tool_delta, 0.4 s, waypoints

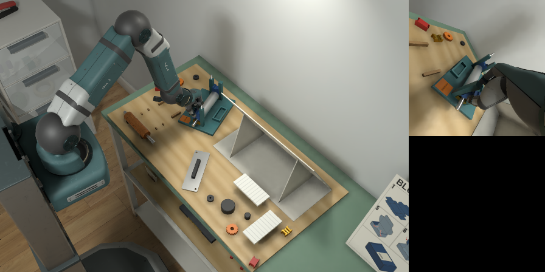R -62 1374 1205, 16 99 -6, 49 -3 87, 7, tips 17 32 124, 16 62 126, 7 45 63. Base. Camera 1467, -2 78 62, 100 2 0

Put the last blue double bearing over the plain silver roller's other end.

R502500510500500500493t500501500i500499500m500500500 B500500500
